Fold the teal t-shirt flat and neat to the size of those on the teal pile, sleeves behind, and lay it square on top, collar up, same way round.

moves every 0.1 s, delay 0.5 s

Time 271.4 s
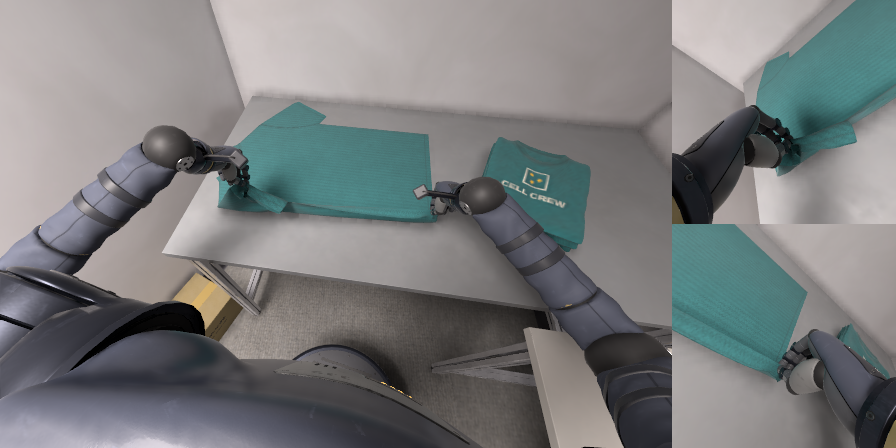C557 R565639351499600499513501599000t516549619i517561625m504555624r488553622l472555609e606604261 L440619358500600499486499401000t517449620i524440627m504448624r488452622l472450609e381592279 E517557

R502500510 L504501527
R501501509 L504503527
R501501509 L504505526
R502501507 L503504520
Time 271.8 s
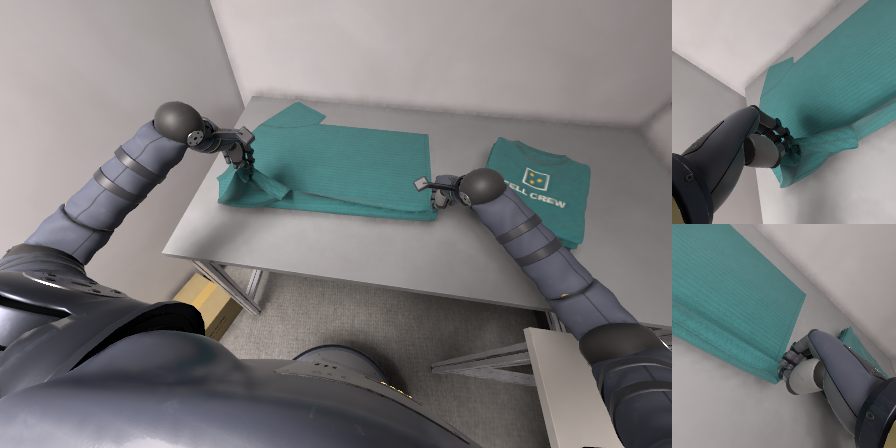C557 R565638355499600499513501599000t516549619i517561625m504555624r488553622l472555609e605603264 L441617370500600499486499401000t517449620i524440627m504448624r488452622l472450609e386593289 E517557

R501501503 L502502510
hold
hold
hold
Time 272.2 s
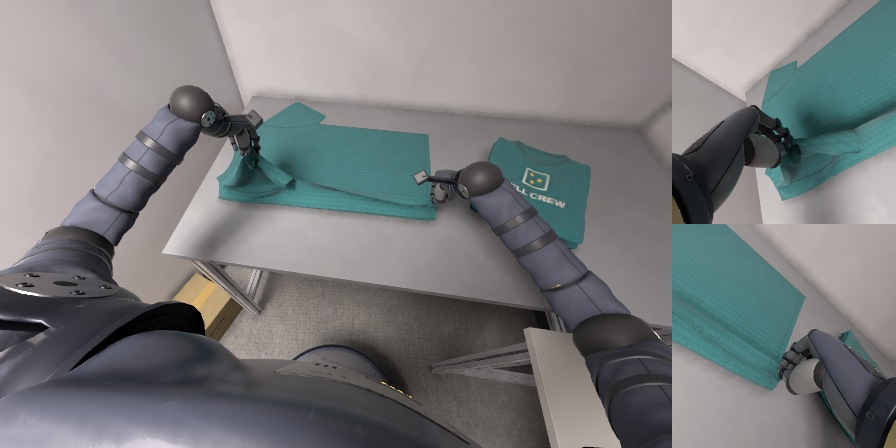C557 R566638360499600499513501599000t516549619i517561625m504555624r488553622l472555609e603602266 L443617382500600499486499401000t517449620i524440627m504448624r488452622l472450609e394595298 E517557

hold
hold
hold
hold
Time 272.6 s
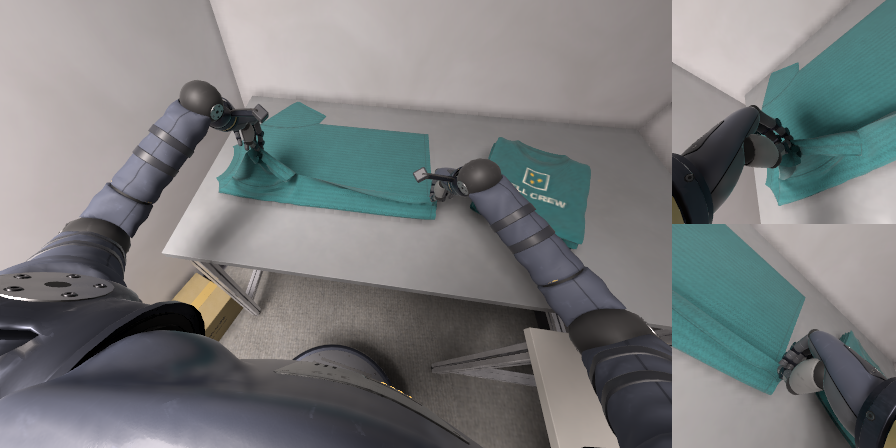C557 R566639361499600499513501599000t516549619i517561625m504555624r488553622l472555609e602602267 L444619388500600499486499401000t517449620i524440627m504448624r488452622l472450609e397596301 E517557

hold
hold
hold
hold
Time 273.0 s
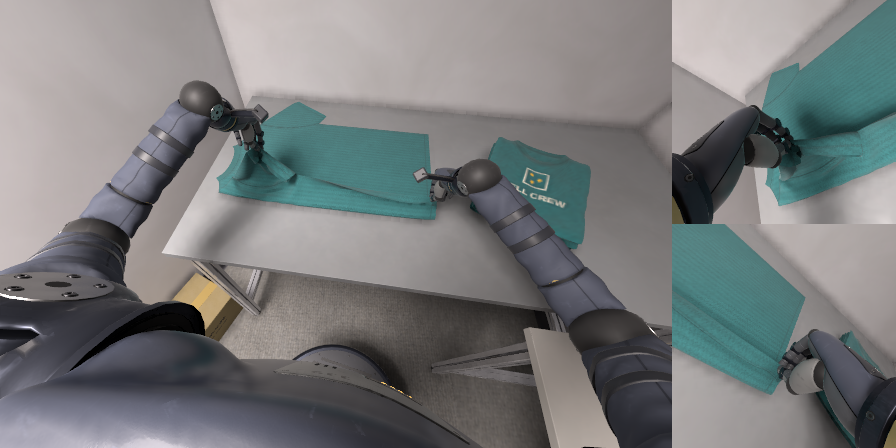C557 R566639361499600499513501599000t516549619i517561625m504555624r488553622l472555609e602602267 L444618388500600499486499401000t517449620i524440627m504448624r488452622l472450609e397596301 E517557

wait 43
Lt503475484
hold
hold
hold
hold
hold
hold
hold
hold
R500500501 L500501503
R500500502 L501503507
R501500503 L502505511
R501501504 L502506515
R501502505501500500500 L503509517
R501503506 L503511519501500501500
R501503506 L503514519
R501503506500500499500 L503514519501499500500
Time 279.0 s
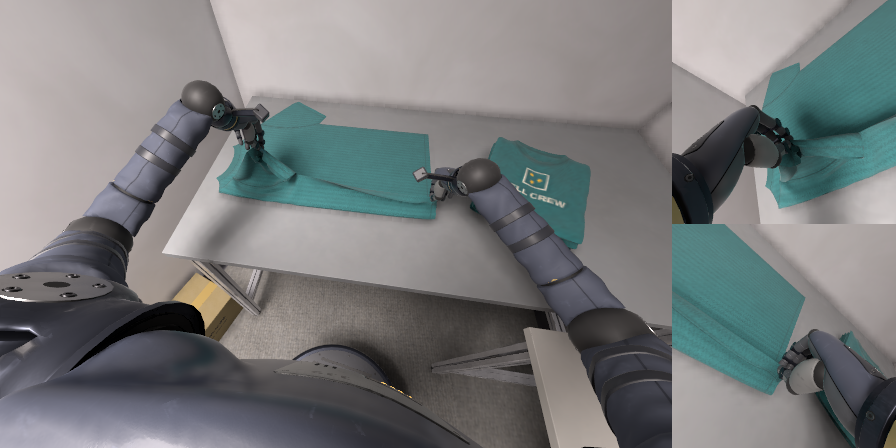C557 R566639362499600499513501599000t516549619i517561625m504555624r488553622l472555609e602602268 L444619390501600499486499401000t517449620i524440627m504448624r488452622l472450609e398596302 E517557

R501504505 L503516518
R501504505 L502518517
R501505505 L502519517
R501506506 L503522516
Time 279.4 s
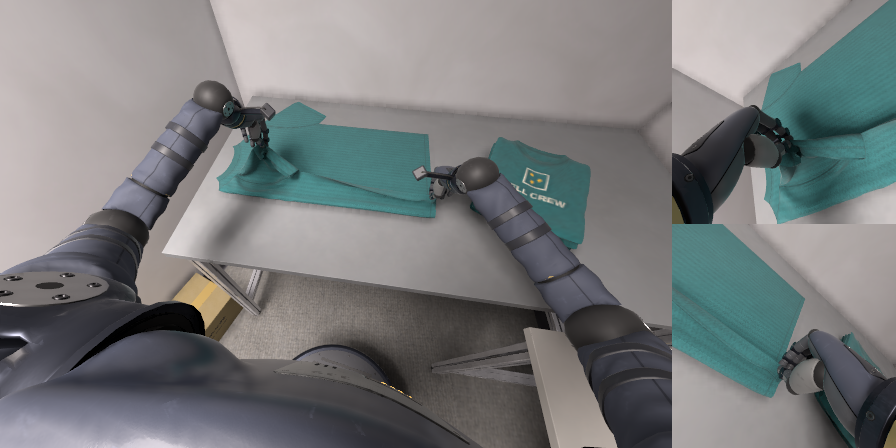C557 R567640364499600500513500599000t516549619i517561625m504555624r488553622l472555609e601602269 L445623396500600499486499401000t517449620i524440627m504448624r488452622l472450609e403597306 E517557

R501506505 L502522514
R501506504501500500500 L502521512
R501506503 L502519509
R500506502 L501516507
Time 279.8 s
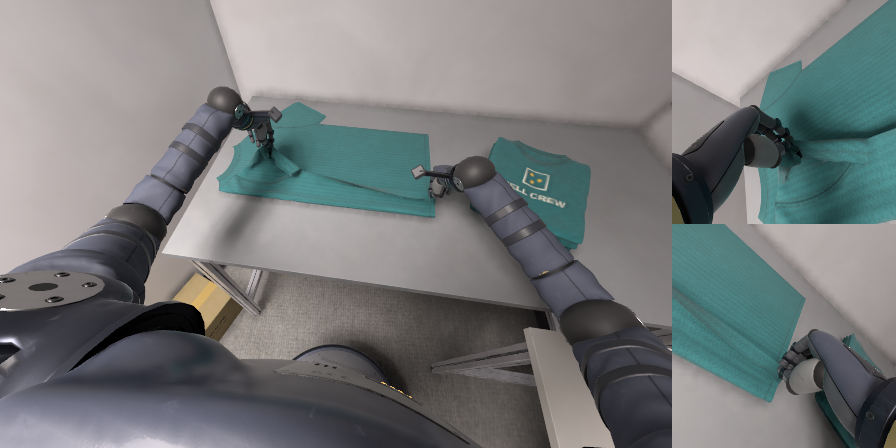C557 R567642367500600500513500599000t516549619i517561625m504555624r488553622l472555609e600602270 L446631406500600500487500401000t517449620i524440627m504448624r488452622l472450609e409598310 E517557

R500505501 L501512505
R500504501 L500508503
R500503501 L500505501
L500504500
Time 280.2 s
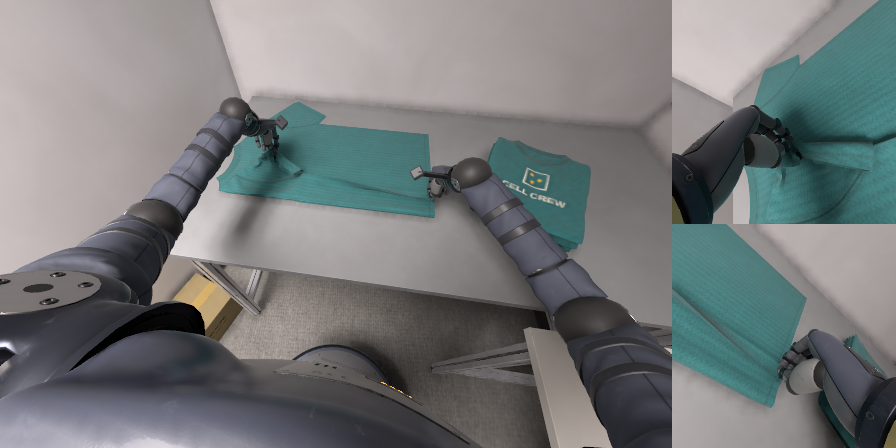C557 R568644369500600500513500599000t516549619i517561625m504555624r488553622l472555609e598602271 L447641412500600499487500401000t517449620i524440627m504448624r488452622l472450609e415599313 E517557

hold
hold
hold
hold
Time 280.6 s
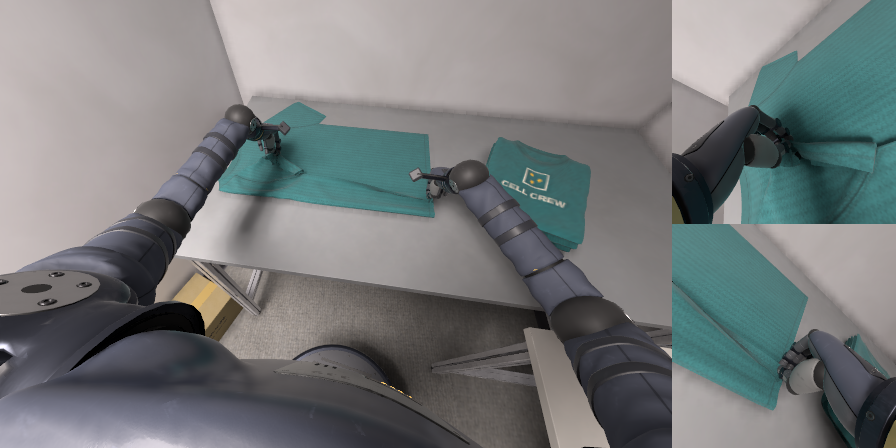C557 R568646370500600500513500599000t516549619i517561625m504555624r488553622l472555609e597602272 L447646414500600500487500401000t517449620i524440627m504448624r488452622l472450609e418600314 E517557

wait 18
R500500501t503521488i503478492m501493497 L500500502t503477486i496526489
R500501503t503517491i503480493m501494498 L500500504t501489494i496518493m500503498r499496500l500496500
R501501504t501510495i503483494m501496498r500501500l500502500e500496504 L501500504t499508502i498506497m500495500r500492500l500492500
R501500504t498495502i502493498m500502500r500506500l500506500 L501500504t499515504i499502498m500493501r500490500l502495499
R501499504t497484504i501501499m500508501r500508500l500508500 L500500504t499522505i499497498m501488501r501492500l500489500
R500500504t496483504i500501499m500507501r500507500l500507500 L500500504t499518504i499498500m500493501r500494500l500493500
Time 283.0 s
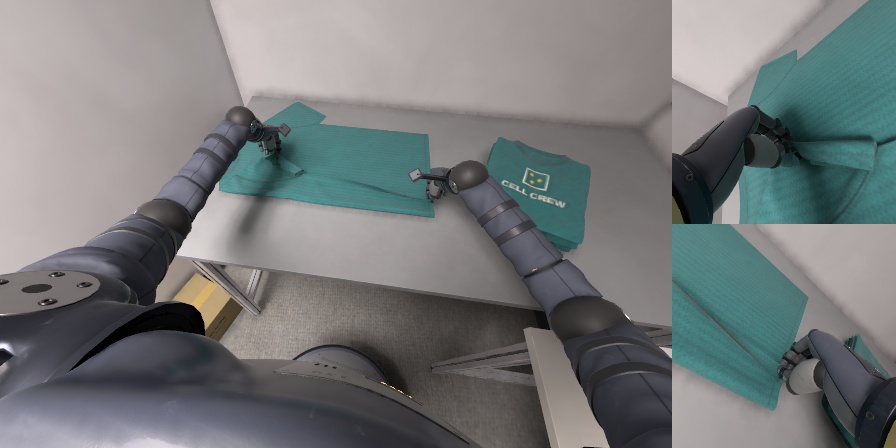C557 R568647370500600500513500599000t516549619i517561625m504555624r488553622l472555609e597603272 L447647414500600500487500401000t517449620i524440627m504448624r488452622l472450609e419600314 E517557

R501500504t497481503i500508500m500510501r500508500l500508500 L501500503t500512501i500493500m500492500r500491500l499489500
R501500504t499492501i500504500m500504500r500504500l501504500 L501500503t500503500i500496500m500497500r499494500l500495500
R500500503t500493500i500506500m500506500r500507500l501507500 L501500504t500504500i500493500m500495500r500492500l500493500
R500500503t501498500m500503500l500504500 L501500504t500501500i500496501m500497500r500497500l500497500
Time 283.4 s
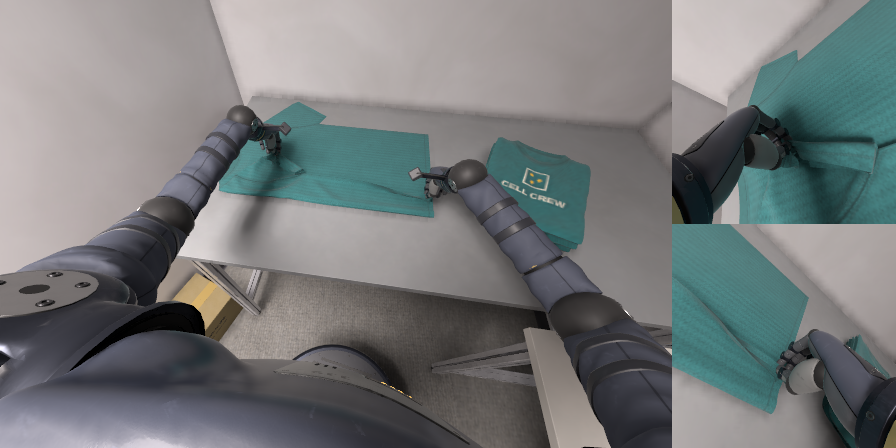C557 R568647372500600500513500599000t518548620i521561626m504555624r488555622l472557609e597602273 L447647415500600500487500401000t516455621i521441626m504444625r488445621l473444609e420599315 E517557

R501500504t501495500i500506500m500506500r500507500l500507500 L501500504t500505500i500494500m500494500r500494500l500494500
R501500504m500503500r500504500l500504500 L500500504t500502500i500498500m500497500r500498500l500497500
R501500504t500494500i500506501m500506500r500506500l500506500 L500499504t500506500i500494500m500494500r500494500l500494500
R501500504t500496500m500503500r500503500l500503500 L500500503t500503500i500497500m500498500r500497500l500497500
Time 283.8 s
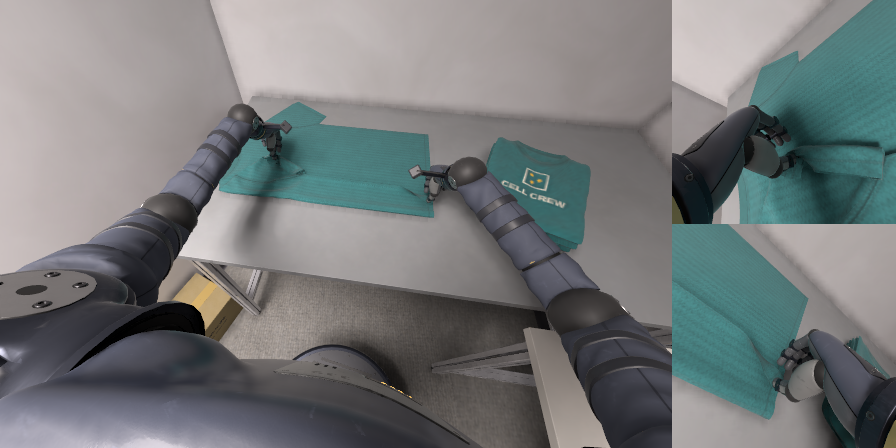C557 R568647373500600500513500599020t514529624i521564625m504564625r488563622l472566609e596601274 L448647417500600500487500401021t515472625i521437625m504436625r488437621l472434609e422598316 E517557

R500500504t500494500i500506500m500506500r500506500l500506500 L501500503t500507500i500494500m500494500r500493500l500494500
R500500503r500504500 L501500503i500496500
hold
L500500501
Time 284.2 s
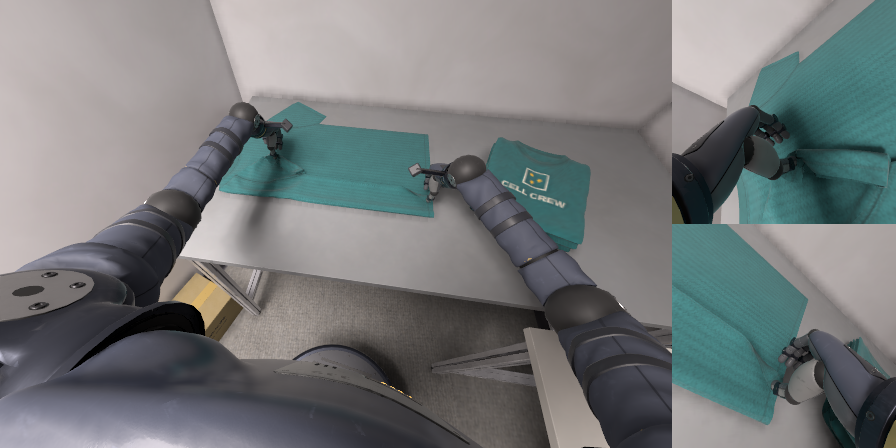C557 R568647375500600500513500599031t515524624i521570625m504571625r488571622l473573609e595601275 L448647419500600500487500401031t515476625i521430625m504430625r487429621l472427609e424597318 E517557

R500500500 Ll500499500
hold
hold
hold
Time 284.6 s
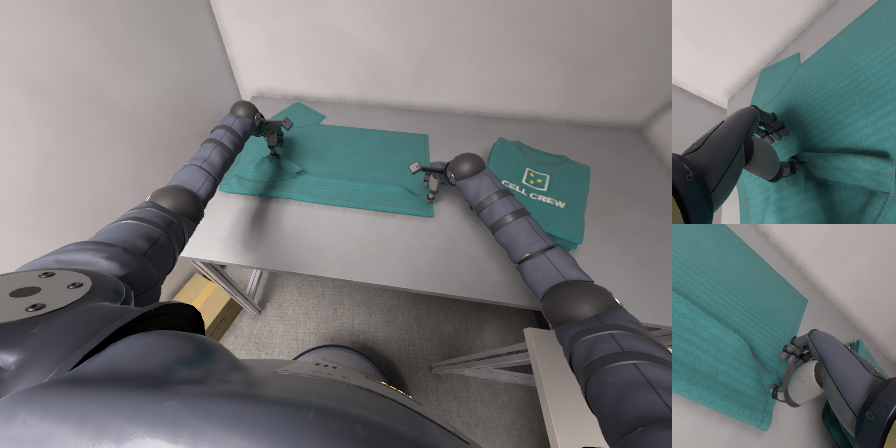C557 R569648377500600500513500599043t515518624i521577625m504576625r488577622l472579609e594600277 L448647421500600500487500401043t515482625i521424625m504424625r488423622l472422609e425596319 E517557

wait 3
R500500502 L501500501
R500500504 L502500503501500500500
R501499506 L504499505
R502499507 L505499506502500500500
R502499510 L506499507
R502499512 L506499509503501499500
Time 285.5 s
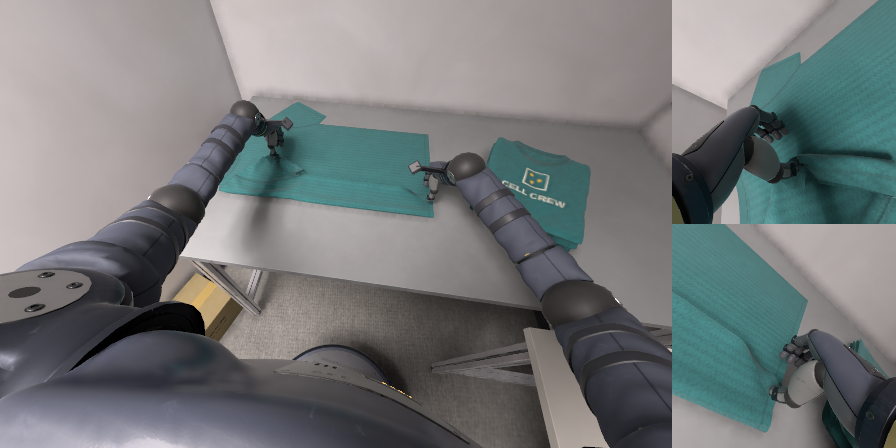C557 R569648377500600500513499599045t515517624i521578625m504577625r488578622l472580609e594600277 L448648421500600500487500401045t515484625i521423625m504423625r488422621l472420609e425596319 E517557

R502499512 L507499510503501499500
R502499512500501500500 L507500509503500500500
R501499513 L507499510503500500500
R502499512 L507499509503500499500
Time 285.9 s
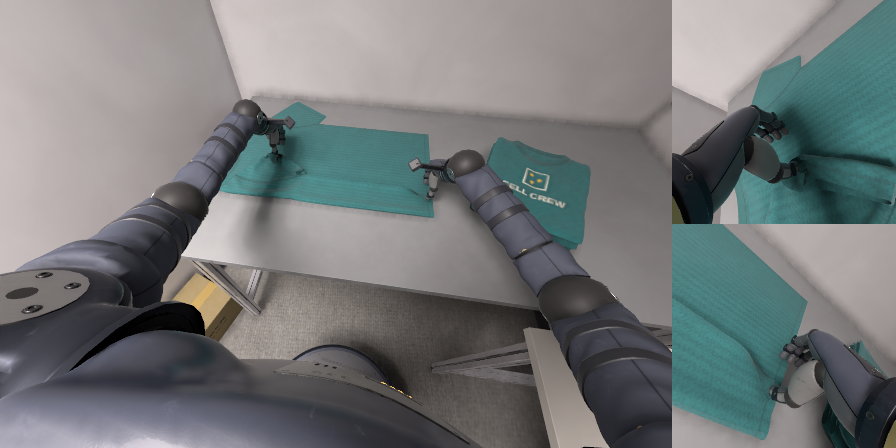C557 R569648379500600500513500599045t515517624i521578625m504577625r488578622l472580609e593599279 L450647423500600502487502401045t515484625i521423625m504423625r488422621l472420609e427595321 E517557

R502499510 L506499508
R501499508 L505499507502500500500
R501499507 L504499505502500500500
R501500505 L502499503
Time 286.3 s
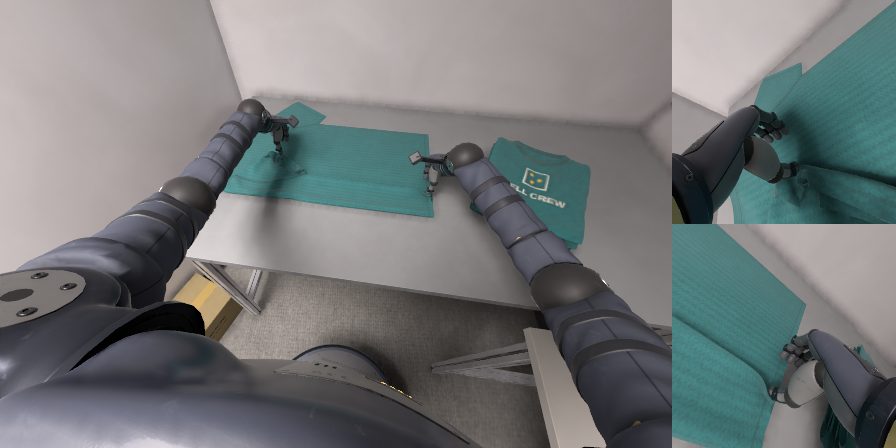C557 R570647384500600500513500599045t515517624i521578625m504577625r488578622l472580609e589596283 L452647427501600505486505401045t515484625i521423625m504423625r488422621l472420609e431594323 E517557

R500500502 L501499502501500500500
hold
hold
R500500500499500500500
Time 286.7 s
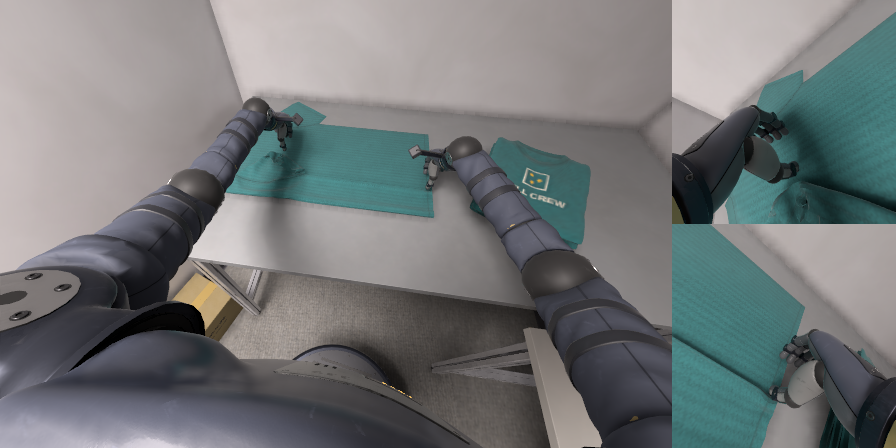C557 R570647390500600500514500599045t515517624i521578625m504577625r488578622l472580609e585593287 L455647431501600509486509401045t515484625i521423625m504423625r488422621l472420609e435591325 E517557

hold
hold
R500498499i500499500l500499500 L499497497499501500500t500499500m500501500r500501500l500501500
R501495499t500501500i500501500r500499500 L498494495499503500500r500503500l500502500
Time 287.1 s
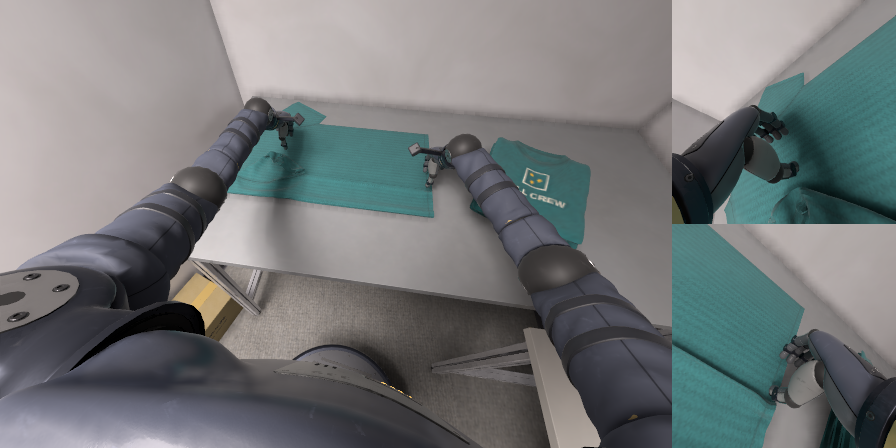C557 R570647391500600500514500599045t515517624i521578625m504577625r488578622l472580609e584592288 L456647432501599511486511402045t515484625i521423625m504423625r488422621l472420609e436591326 E517557

R501492498i500499500m500499500 L496490492499504500500t501494499i500503499m500502499
R499490498t500502500i500498500m500498500r500498500l500498500 L494487490498505500500t500496500i500504500m500503500r500503500l500503500
R499488498t500506500m500499500r500498500 L494486487498507501500t500493499m500502500r500503500l500503500
R500486498t500502500i500498500m500497500r500497500l500498500 L493487484497509501500t501485497i500507499m500504499r500504500l500505500
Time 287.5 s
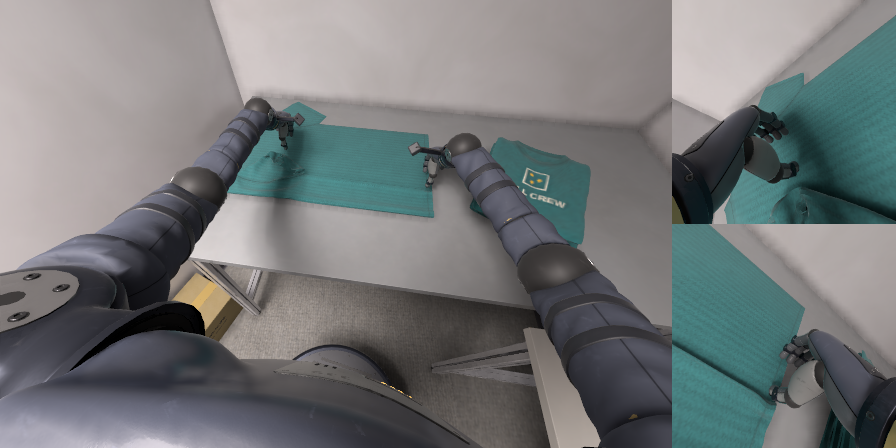C557 R570647391500600499514501599045t515517624i521578625m504577625r488578622l472580609e584592289 L456647432501599511486511402045t515484625i521423625m504423625r488422621l472420609e436591326 E517557

R500485497501500500500t500505499i500498500m500498500l500498500 L492492481497509500500t500500499i500501500m500501500
R500485497t501511498i500494499m500496499r500498500l500498500 L492495481498509500500t501492498i500505499m500503499r500505500l500505500
R500487498500499500500t500501500i500500501m499500500 L492499478498509501500t499504502i500501501m500502501r500503500
R500489499t500504500i500498500m500498500r500499500l500499500 L492500476498509501500t500501502i500503501m500504501r500505500l500505500
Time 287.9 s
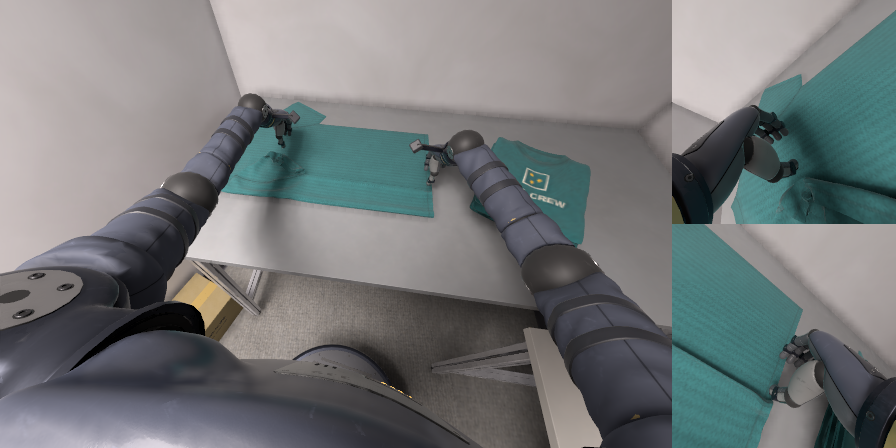C557 R570644390500600499514501599044t515518624i521577625m504576625r488577622l472579609e585592288 L454643429502600508480509402039t515480624i521426625m504425625r488425622l472422609e431592324 E517557

R500492499t499494501i500500501m500500501 L491501475498509500500t499501502i500503501m500504501
R500495499i500499500 L492501475498510500500t500497500i500505500m500505500r500505500l500504500e476502485
R500497499 L493502476498510501500t500496500i500505500m500506500
L494503478498509501500t501491498i500506499m500503499r500504500l501504500
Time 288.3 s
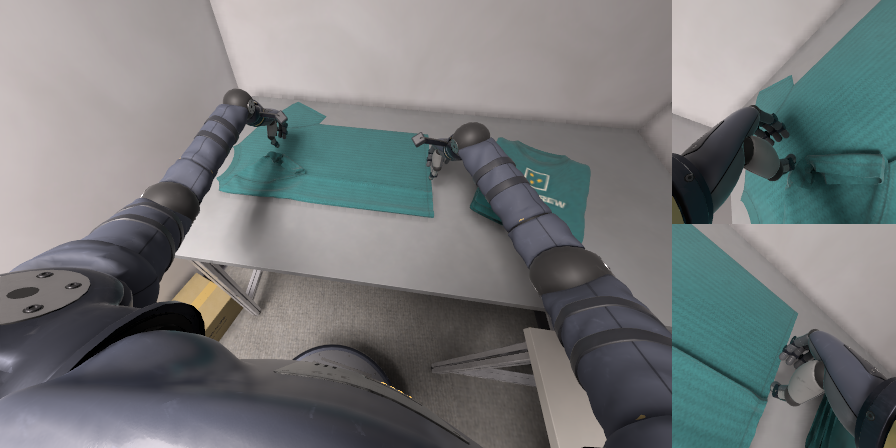C557 R570638389500600500514500599037t515522624i521574625m504574625r488574622l472576609e588591287 L451639422501600505469505405029t516472623i521430625m504427625r488429621l472427609e422595319 E517557

L496503483498508500500t502480494i500511497m500505498
L497503487498507500500t500498499i500503499m500501499
L497505490499505500500t500497499i500503499m500503500l500501500
L498508492t498509503i500496501m500501501
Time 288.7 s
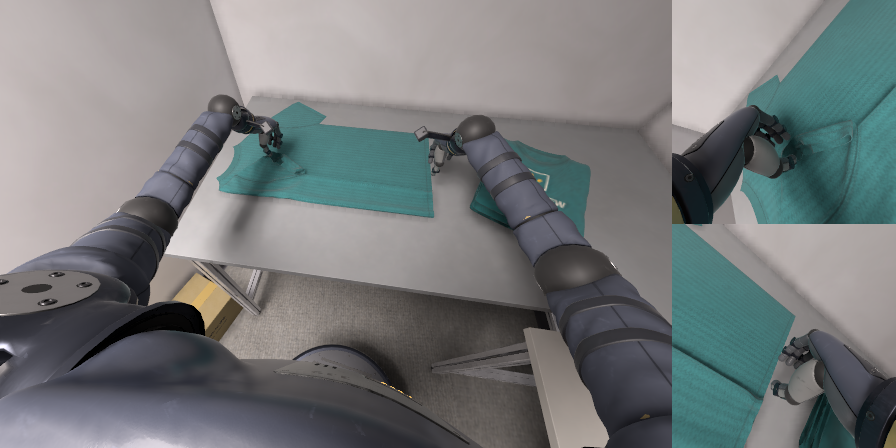C557 R570634389500600500513500599034t515523624i521572626m504573625r488573622l472575609e589590287 L448639410501600503454503411024t515472625i521434626m504432626r488434622l472433609e412597312 E517557

L499510493500502500500t499503502i500498501m500499501
L499511494500502500500t500494499i500503500m500501500
L499511496t500499500i500500501m500501500
L500510498500501500500t500503501i500499501r500501500
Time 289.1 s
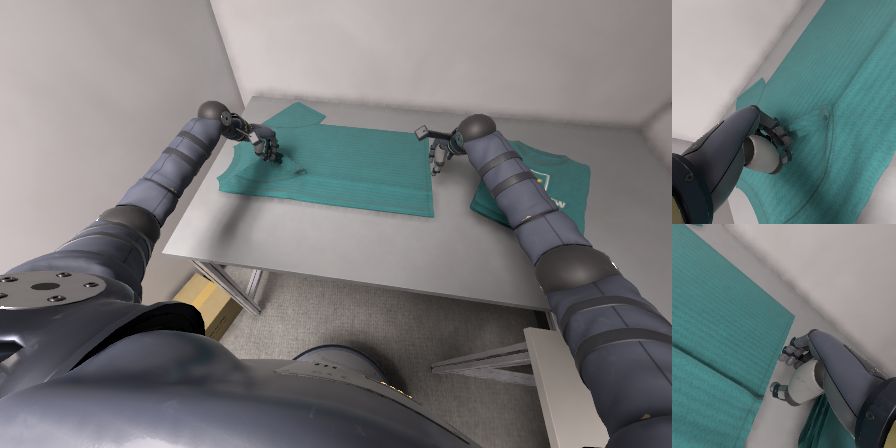C557 R570633389500600500513500599036t515522624i521572626m504573626r488573622l472575609e589590287 L446640402500600500443500418002t517458621i521444624m504438624r488438621l473436609e406597308 E517557

L500508499500502500500
L500506499
L501503500
L502501502
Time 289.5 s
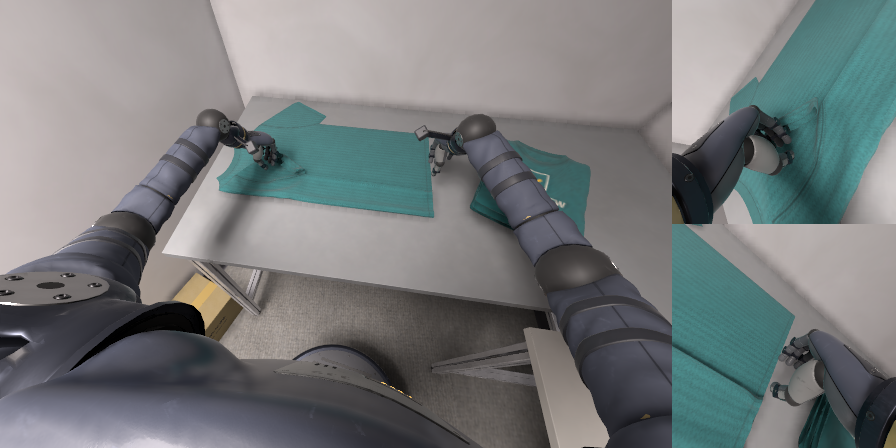C557 R570633389500600500513500599036t515522624i521572626m504573626r488573622l472575609e589590287 L445644399500600500440500420009t515464624i521441625m504438625r488438621l473437609e405599305 E517557

L503500504
L505500505
L506499507
L507499508
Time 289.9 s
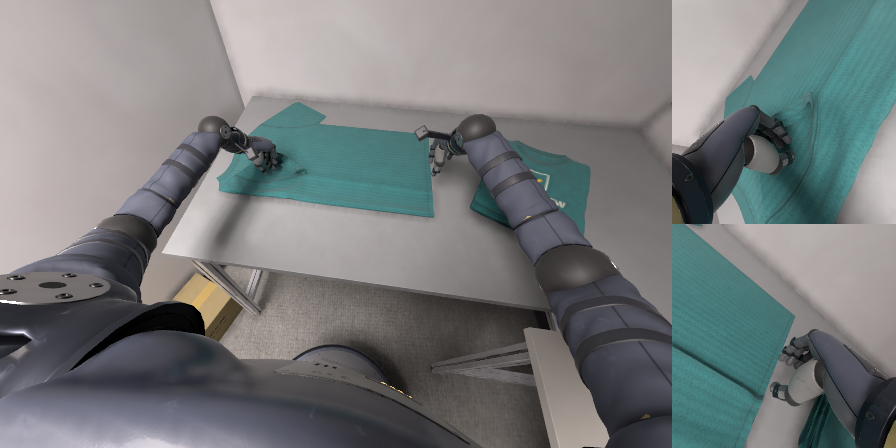C557 R570634389500600500513500599036t515522624i521572626m504573626r488573622l472575609e589590287 L445648398500600500439500421011t515466624i521440626m504439625r488439621l473437609e405600305 E517557

L507500508
L507500508
L507500508
L508500509
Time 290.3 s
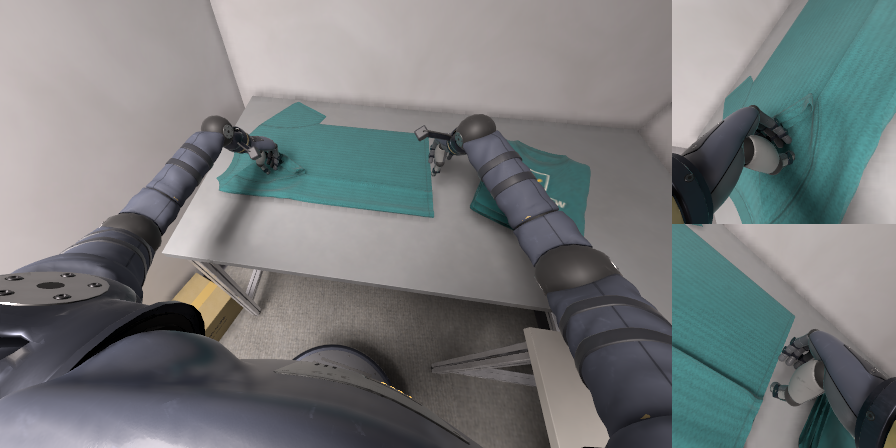C557 R570633389500600500513500599036t515522624i521572626m504573626r488573622l472575609e589590287 L446648399500600500439500421011t515466624i521440626m504439625r488439621l473437609e407600306 E517557

L508500509
L508500509
L507500509
L508499509
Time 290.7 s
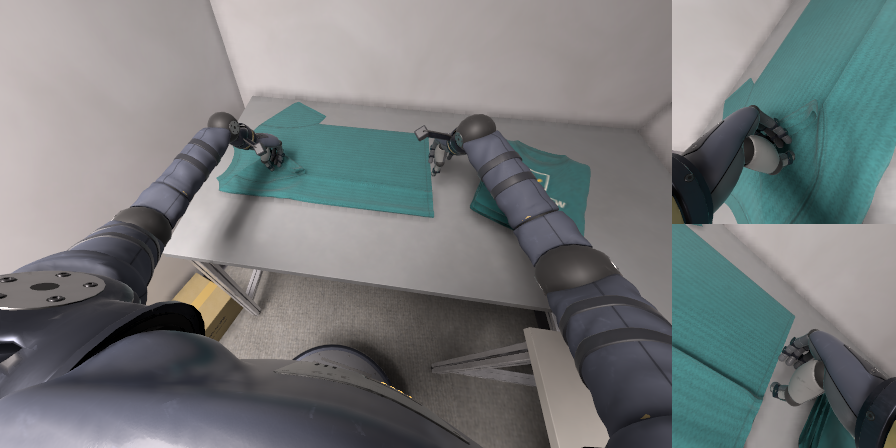C557 R570634389500600500513500599036t515522624i521572626m504573626r488573622l472575609e589590287 L449648403500600500439500421011t515466624i521440626m504439625r488439621l473437609e411599310 E517557

L508499509
L508500509501499499500
L509500510502499499500
L508500510502499499500
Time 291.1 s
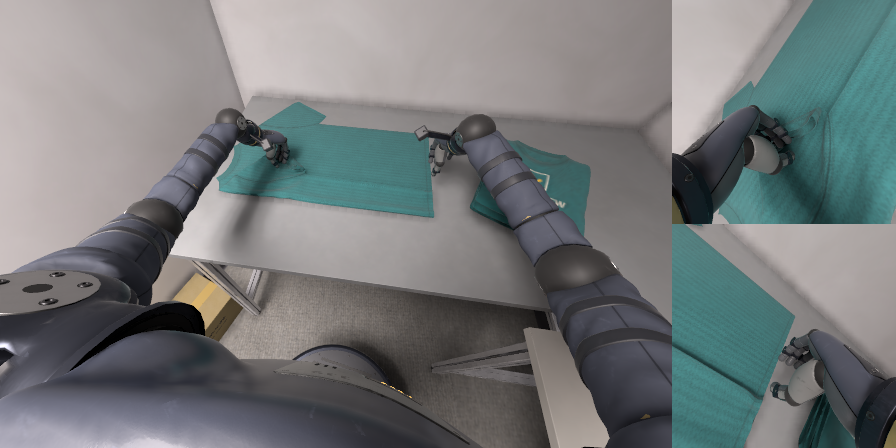C557 R570634389500600500513500599036t515522624i521572626m504573626r488573622l472575609e589590287 L452649407500600500439500421011t515466624i521440626m504439625r488439621l473437609e416598313 E517557

L509499510
L509500509501499499500
L509500510
L508500510502499499500
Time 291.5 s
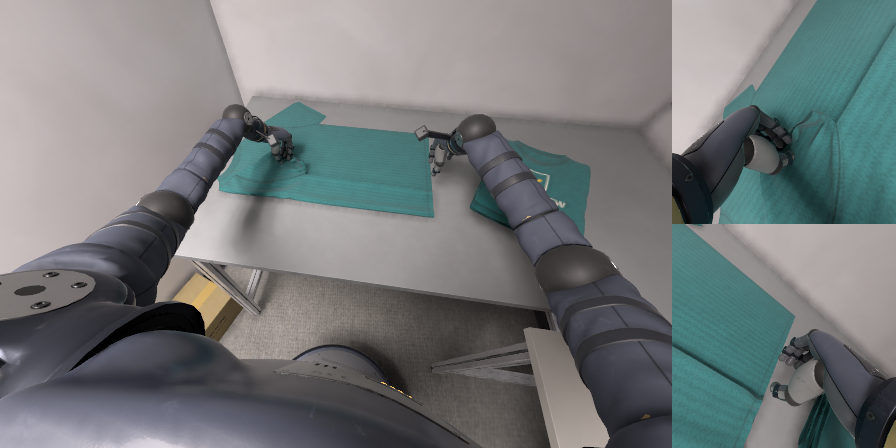C557 R570634389500600500513500599036t515522624i521572626m504573626r488573622l472575609e589590287 L455648411500600500439500421011t515466624i521440626m504439625r488439621l473437609e421597317 E517557

L509498511
L509499510501499499500
L508499509
L507500507501500500500
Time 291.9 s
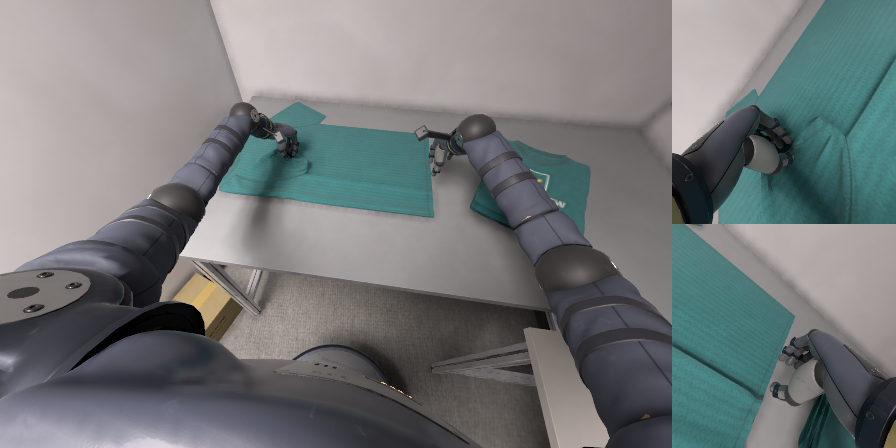C557 R570634389500600500513500599036t515522624i521572626m504573626r488573622l472575609e589590287 L460648416502600502440503420012t515466624i521440626m504439625r488439621l473437609e426595320 E517557

L505499506
L503500504501499500500
L501500502
hold
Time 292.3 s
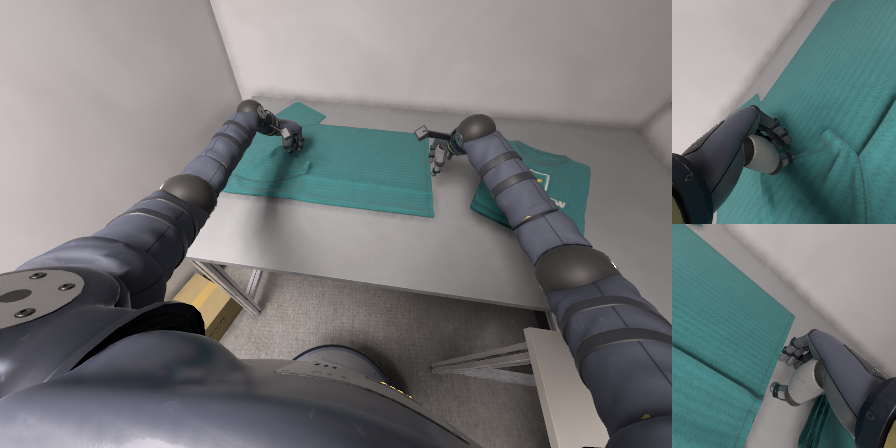C557 R570633389500600500513500599036t515522624i521572626m504573626r488573622l472575609e589590287 L464648421504600504441505419012t515466624i521440626m504439625r488439621l473437609e432593324 E517557

hold
R498500500 L500496500t500501500i500499500r500499500
R496499500m500499500r500499500l500499500 L500492499500499500500t500502500i500498500m500499501r500498500l500499500
R493498501500499500500 L499489499500497500500
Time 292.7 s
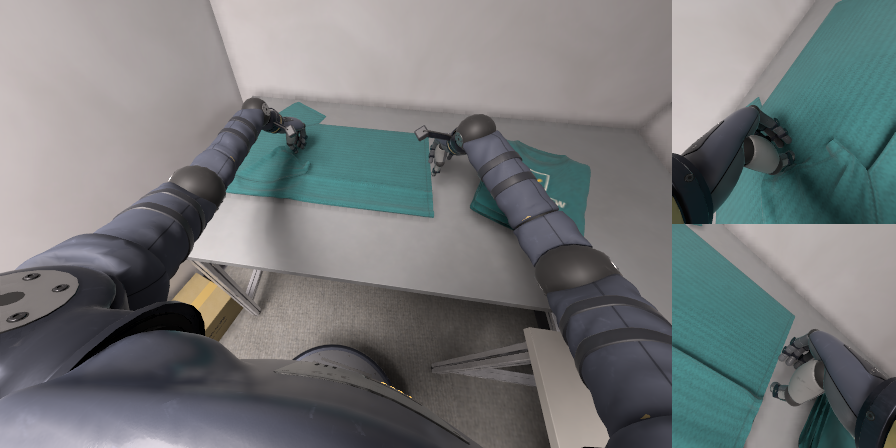C557 R570634389500600500513500599036t515522624i521572626m504573626r488573622l472575609e589590287 L466648424504600505442506419012t515466624i521440626m504439625r488439621l473437609e436590326 E517557

R491497502i500499500 L498486499500496500500t500503500i500497500m500497500r500497500l500497500
R490496502500498500500t500501500e498495504 L497482500499496500500
R488495502500498500500m500499500l500499500 L497481500499495500500t500503500i500497500m500497500r500497500l500497500
R488495503500498500500 L495482500500493500500
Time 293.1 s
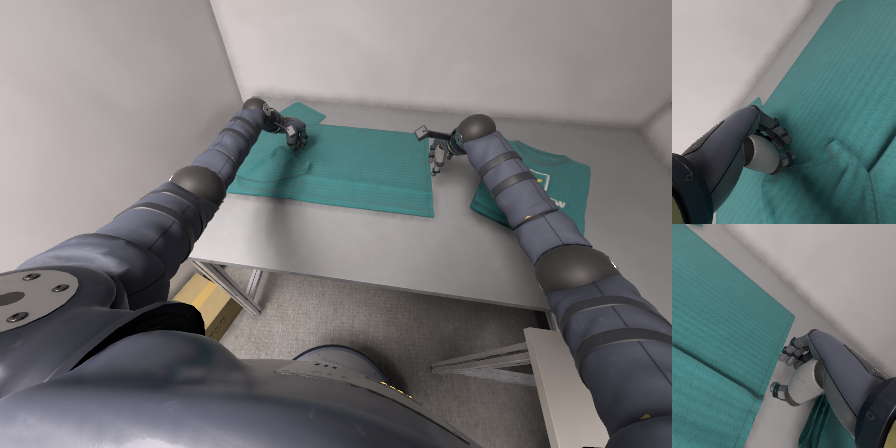C557 R570634389500600500513500599036t515522624i521572626m504573626r488573622l472575609e589590287 L466648424504600505442507419012t515467624i521440626m504439625r488439621l473437609e436590326 E517557

R487496502500498500500i500499500r500499500 L493485499499491500500i500498500m500498500
R487495502500498500500 L489487500499490500500l500499500
R487495503500498500500m500499500l500499500 L485488500500489500500t500501500i500499500r500499500l500499500
R487496503500498500500t500501500 L480488501500488500500m500499500l500499500
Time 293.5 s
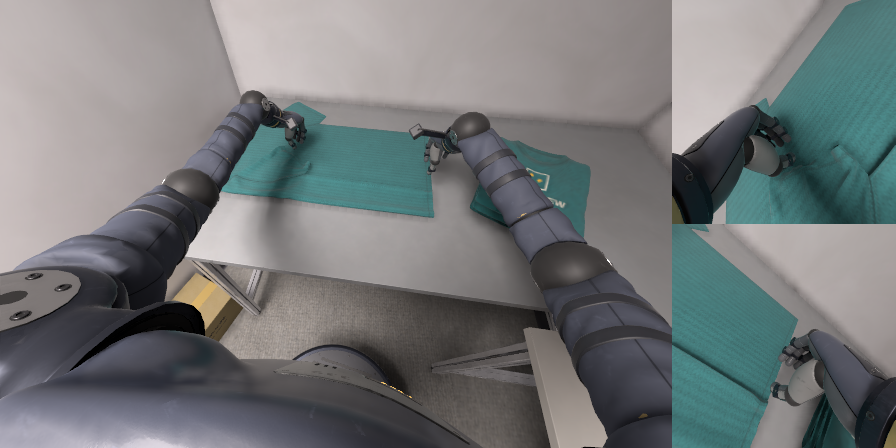C557 R566633389500600500511500599035t515522624i521572625m504572626r488572622l472574609e588589288 L466642424503600505446506416017t515470624i521437626m504437625r488436621l472434609e433591325 E517557

R487496502500498500500t500499500r500499500 L476488502499488500500t500502500i500499500m500499500r500498500l500498500
R487495502t500501500 L472489502499488500500r500499500
R487495503500498500500t500499500 L468490503500488500500t500502500i500498500m500499500r500499500
R487496503t500505499i500497499m500498499 L465492503499488500500m500499500r500499500
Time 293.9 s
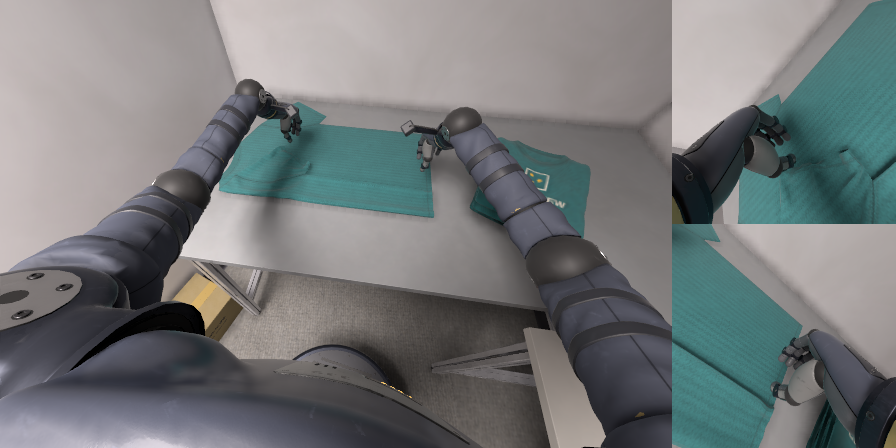C557 R561631391500600500508500600033t515522624i521571625m504571626r488572622l472574609e585588290 L462635424503600505458505409021t515471624i521435626m504435625r488434621l472433609e428591324 E517557

R488496502500498500500t500502500i500499500m500499500l500499500 L463494503499488500500m500499500l500499500
R489496502t500504500i500498500m500499500 L466496504500490501500m500499500
R491497502500499500500t501506499i500496500m500498500 L470497503500492501500
R494498501500499500500t500499500i500501500m500501500 L477498502500494500500
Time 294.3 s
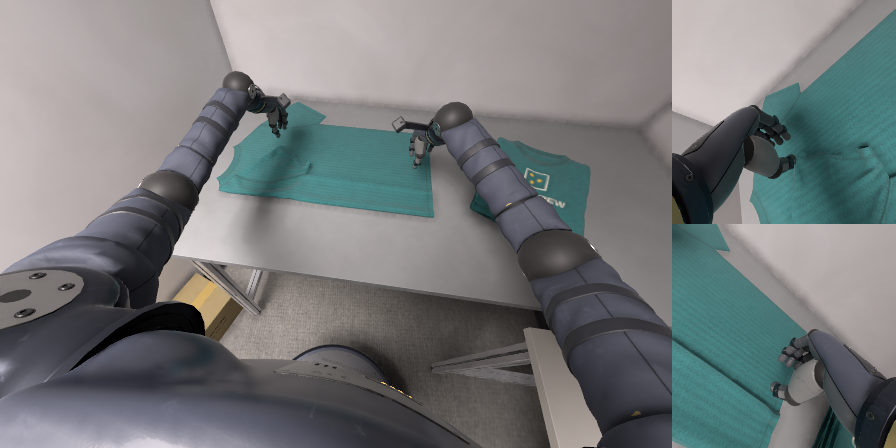C557 R555629392500600500506500600033t515522624i521570625m504570626r488571622l472573609e582587292 L452630424502600504475505403024t515473624i521434626m504434625r488433622l472431609e423590322 E517557

R496498501i500502500m500501500 L483499501500495500500
L492499501
L498499500
hold
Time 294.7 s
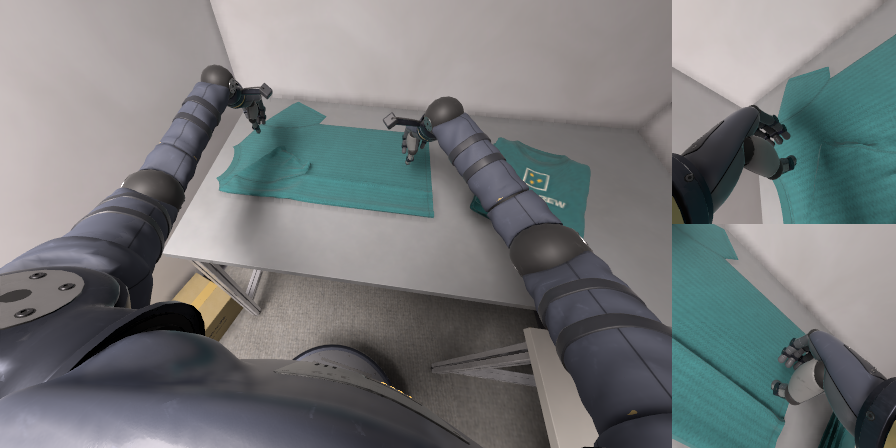C557 R550627393500600500503500600029t515525624i521569625m504569625r488571622l472572609e579586294 L436627425501600504493504400026t515474624i521432626m504432625r488432622l472430609e418588322 E517557

hold
hold
hold
Re502502500 L500499500e498500501
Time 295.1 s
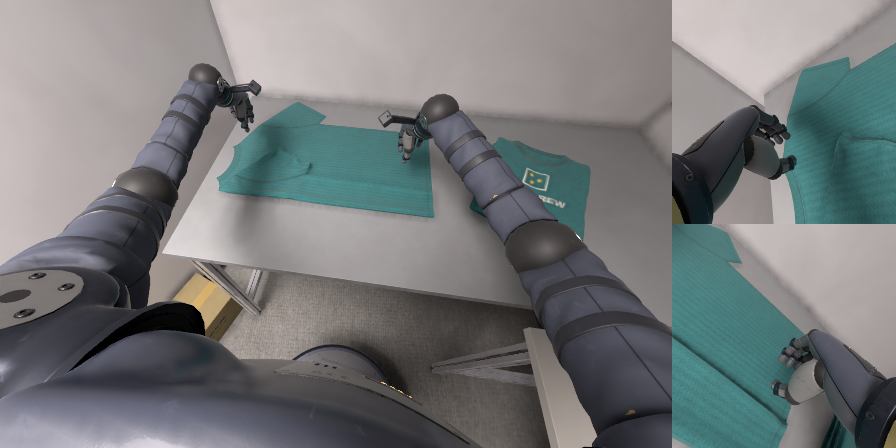C557 R547626393500600500502500600029t515525624i521569625m504570625r488571622l472572609e577585295 L428626426501600504500504400027t515474624i521432626m504432625r488432622l472430609e416587321 E517557

R500499499e503505501 Le497503502
Re503507501 Le498506502
Re502508502 Le498508502
Re502509502 Le498509502
Re502510503 Le499511503
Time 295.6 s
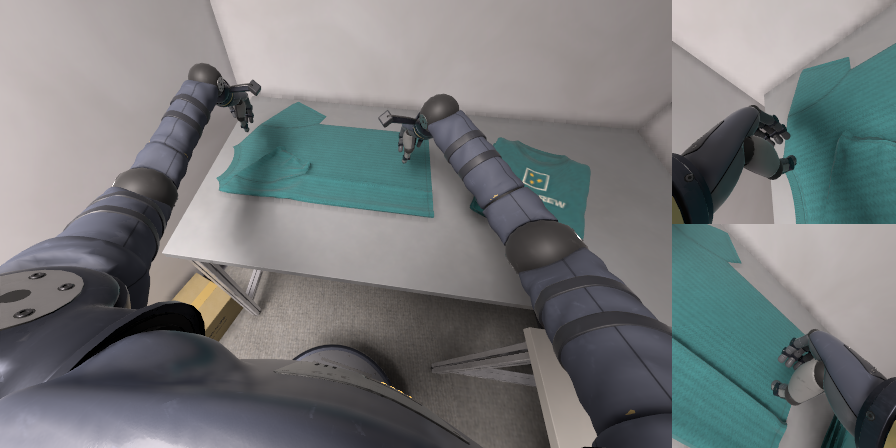C557 R547626393500600500502500600030t515524624i521570625m504570625r488571622l472572609e577585295 L428626426500600504500504400027t515474624i521432626m504432625r488432622l472430609e416587321 E517557

Re502510503 Le499511503
Re502510503 Le499511503
R500499500e502510503 Le499511504
Re501511503 Le500511504
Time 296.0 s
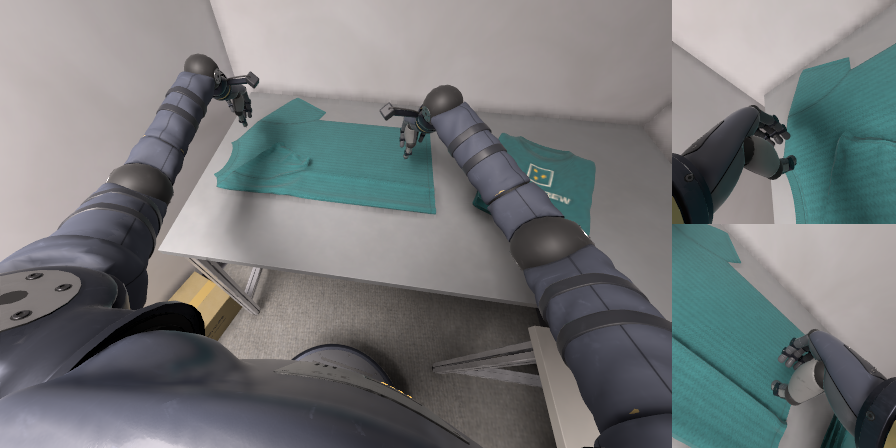C557 R547621393500600500502500600030t515524624i521570625m504570625r488570622l472572609e578583295 L428621426500600504500504400027t515474624i521432626m504432625r488432622l472430609e415584322 E517557

Re501510503 Le500511504
Re501510503 Le500510504
R500500500e501510503 Le500510504
Re500510503 Le501511504
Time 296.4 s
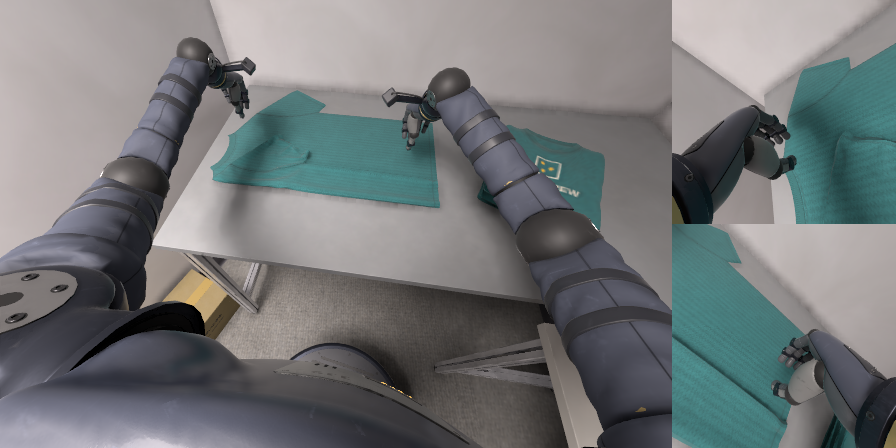C557 R547613393500600500502500600030t515524624i521570625m504570625r488570622l472572609e579579296 L428613426500600504500504400027t515474624i521432626m504432625r488432622l472430609e414582323 E517557

Re500510503 Le501510504
R500500500e500509503 Le501510504
Re500507502 L500500500e501508503
Re500505502 Le501505502
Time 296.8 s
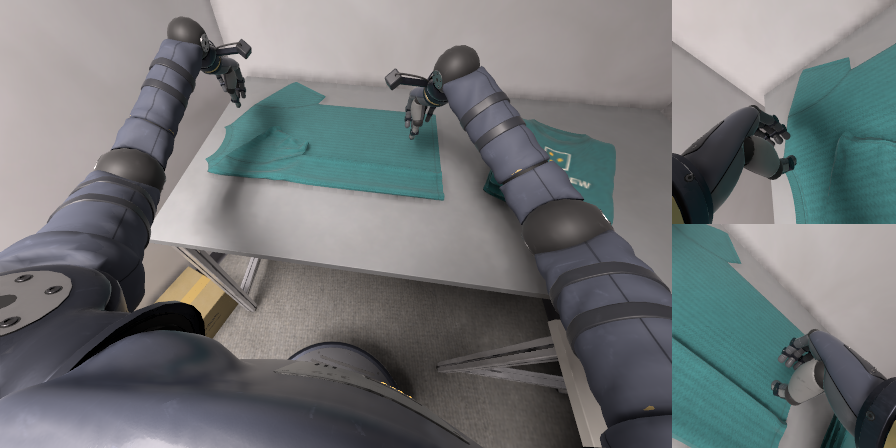C557 R547604393500600500502500600030t515524624i521570625m504570625r488570622l472572609e580575298 L428604426500600504500504400027t515474624i521432626m504432625r488432622l472430609e414578324 E517557

hold
Re500502500 Le500502501
hold
hold
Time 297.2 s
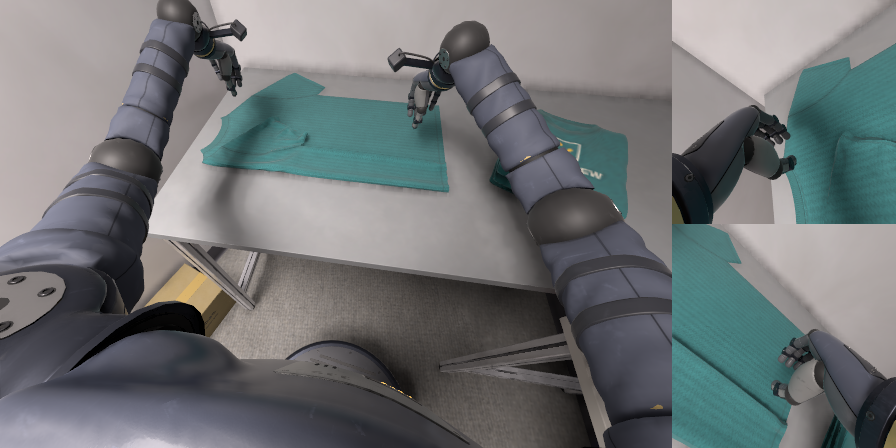C557 R547596393500600500502500600030t515524624i521570625m504570625r488570622l472572609e580571299 L428596426500600504500504400027t515474624i521432626m504432625r488432622l472430609e414575326 E517557

hold
hold
B503500499
B512500495
